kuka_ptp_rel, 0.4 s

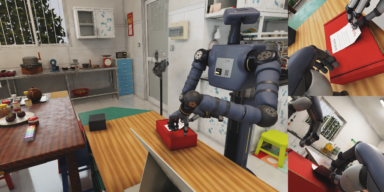R joints 21 11 -86 103 -71 -99 86, 428 10 843, 80 -17 -57, 56 -11 82, 0, tips 16 43 123, 23 54 124, 6 54 124, -10 43 56, -22 42 51. L joints 45 28 -41 87 76 -86 -51, 531 116 858, 0 5 -100, 0 100 5, 52, tips 15 -13 125, 21 -81 126, 4 -81 125, -12 -82 122, -27 -83 109. Torso joints 678. Base. Camera 1054 769 1299, -42 -86 -29, -89 45 -3

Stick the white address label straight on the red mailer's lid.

R: PTP_REL {A1 -0.41, A2 -0.08, A3 -0.21, A4 -0.88, A5 -0.34, A6 0.08, A7 0.85}
L: PTP_REL {A1 -0.02, A2 0.03, A3 0.01, A4 0.08, A5 0.01, A6 0.00, A7 0.03}
